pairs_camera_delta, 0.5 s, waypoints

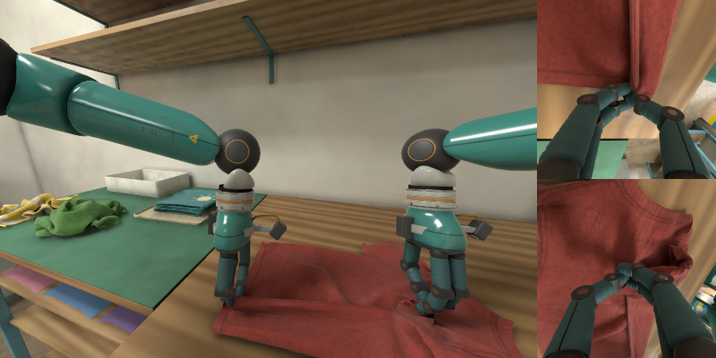R 249 192 280, -2 100 -1, -4 -1 -100, 0, tips 0 -5 144, 12 -4 143, -12 5 146. L -61 192 299, -5 100 8, -12 8 -99, 0, tips 0 6 143, 12 0 145, -12 3 143. Base. Head 18 14. Camera 287, 0 -97 -24

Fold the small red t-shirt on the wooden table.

R: position x=-11 y=-23 z=-14 rotation rx=+5.0 ry=+5.7 rz=+0.1 thumb thumb_x=+0 thumb_y=+22 thumb_z=-14 index index_x=+0 index_y=-12 index_z=-7 middle middle_x=+0 middle_y=-21 middle_z=-12 | L: position x=-1 y=-9 z=-6 rotation rx=+2.8 ry=+0.6 rz=-0.7 thumb thumb_x=+0 thumb_y=-21 thumb_z=-13 index index_x=+0 index_y=+17 index_z=-11 middle middle_x=+0 middle_y=+14 middle_z=-8 | base forward=+0 left=+0 turn_left=+0.0
